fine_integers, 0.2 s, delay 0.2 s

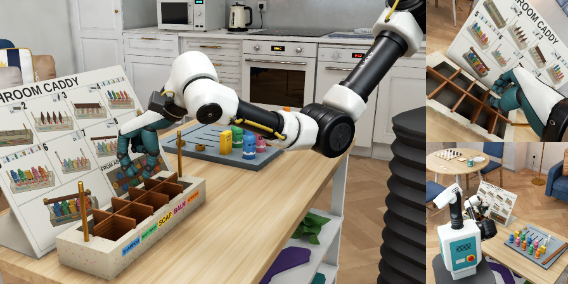R 619 -386 103, 4 -4 -100, 54 -84 6, 15, tips 15 32 125, 23 62 125, 6 62 125, -10 41 66, -21 39 60. Base. Camera 952 349 429, -54 -78 -32, -82 57 -1
61938,-38559,10271,29650,8700,429,1486,1513,3201,12457,2316,6182,12539,589,6194,12510,-970,4073,6627,-2100,3883,5953,0,0,0

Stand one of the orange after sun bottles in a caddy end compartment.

58846,-45080,14057,28247,12887,443,1527,1529,3209,12458,2325,6273,12546,541,6180,12511,-973,4079,6629,-2074,3876,5955,0,-2,1
